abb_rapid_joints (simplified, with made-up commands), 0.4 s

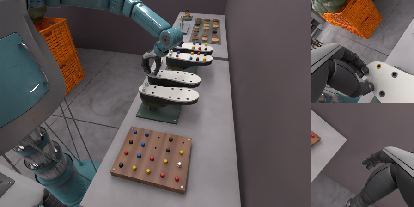R joints 29 35 -29 137 24 -107 46, 407 -197 240, 0 0 -100, 100 0 0, 96, tips 15 -12 123, 21 106 124, 4 106 125. L joints 67 60 -85 80 85 -107 -172, 357 455 121, 0 0 -100, 97 -24 0, 21, tips 16 -28 124, 23 -64 125, 7 -63 125. Torso joints 401. Base. Camera 627 -218 586, -26 68 -68, 94 34 -1
T_ROB_R: MoveAbsJ [29.4,34.8,-29.2,136.9,24.2,-106.6,46.1], v10, fine, tool0;
T_ROB_R: g_MoveTo 96.0;
T_ROB_R: Set_thumb [15.0,-12.0,123.1];
T_ROB_R: Set_index [21.2,105.6,124.3];
T_ROB_R: Set_middle [4.0,106.3,125.3];
T_ROB_L: MoveAbsJ [67.5,59.5,-85.2,80.0,84.9,-107.0,-172.1], v10, fine, tool0;
T_ROB_L: g_MoveTo 21.1;
T_ROB_L: Set_thumb [16.0,-27.7,124.5];
T_ROB_L: Set_index [23.1,-64.2,125.2];
T_ROB_L: Set_middle [6.7,-63.4,125.1];
Set_torso [401.5];
Set_base [0.0,0.0,0.0];

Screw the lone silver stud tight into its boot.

T_ROB_L: MoveAbsJ [65.2,59.8,-79.7,70.6,95.8,-105.9,-156.8], v100, fine, tool0;
T_ROB_L: g_MoveTo 19.8;
T_ROB_L: Set_thumb [15.2,-29.7,124.7];
T_ROB_L: Set_index [23.5,-64.9,125.1];
T_ROB_L: Set_middle [6.7,-63.7,125.1];
